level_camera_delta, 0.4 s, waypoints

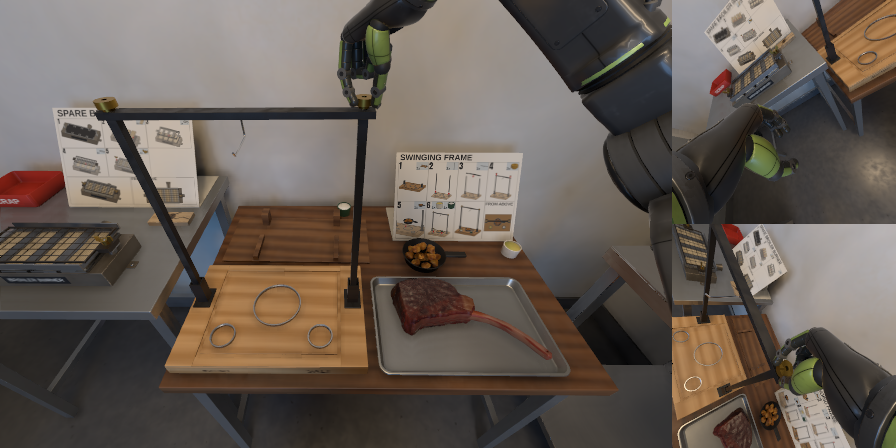R 42 133 448, 1 100 1, -64 0 77, 2, tips 3 33 124, 27 56 124, 7 44 70, -10 42 61, -21 41 56. L -578 412 74, 1 100 -2, 9 -2 -100, 42, tips 15 -18 124, 24 -75 125, 7 -76 125, -10 -40 66, -22 -39 60. Base. Head 0 41. Camera 1436, 0 65 76, 100 0 0

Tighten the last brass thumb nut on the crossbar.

R500500500500500500498t513503498i491499499m500500500l500500500 L500500500500500500501t500500500i500500500m500499500r500500500l501500499 B500500500
